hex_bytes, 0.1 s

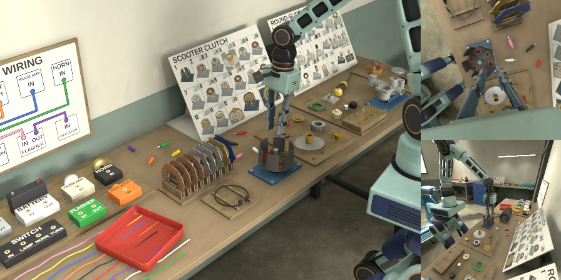R 174 823 1390, -8 99 -6, -68 -1 74, 28. Base. Camera 1778, -1 53 85, 100 2 0

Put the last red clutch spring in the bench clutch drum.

6ED89B80A80C797800CBA800800800
